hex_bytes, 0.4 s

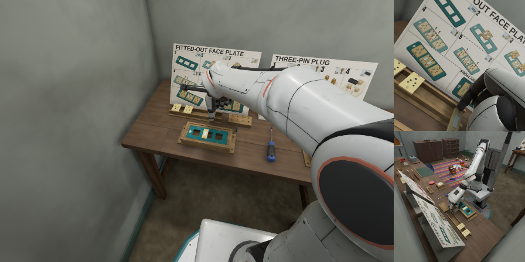R 74 523 569, 0 100 2, 23 -2 97, 30, tips 22 31 176, 22 103 178, 9 62 92, -14 58 82, -30 59 74. Base. Camera 606, 0 75 66, 100 0 0

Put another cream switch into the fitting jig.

7BE4A17FD800800800E268008008008008008008008227DC7F481A7E87FC8077F3800800800
